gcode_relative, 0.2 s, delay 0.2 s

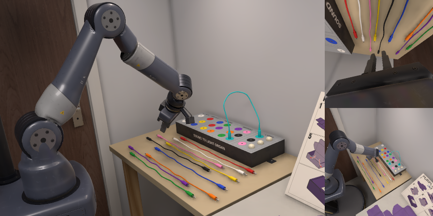R 507 189 92, -10 60 -80, -83 -50 -27, 19. Base. Camera 61 -956 554, 34 89 -30, 91 -39 -11

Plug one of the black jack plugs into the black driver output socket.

G91 G1 X-6.7 Y26.0 Z-13.3 A3.8 B7.6 C-6.2 S19.2
